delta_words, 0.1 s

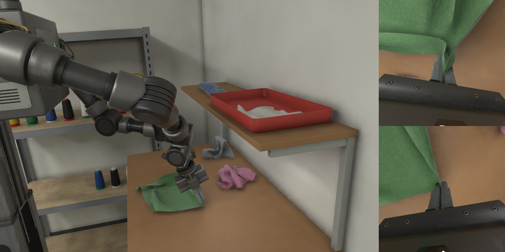R 7 555 874, 33 94 8, 92 -34 20, 2. L -35 561 1075, 18 98 3, -24 2 97, 2. Base. Camera 592, -2 30 95, 100 7 0

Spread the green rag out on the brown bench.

R right 2 down 8 away 1 tipaway 0 close 2 L right 2 down 8 away 1 tipaway 1 cw 1 tipleft 1 close 2
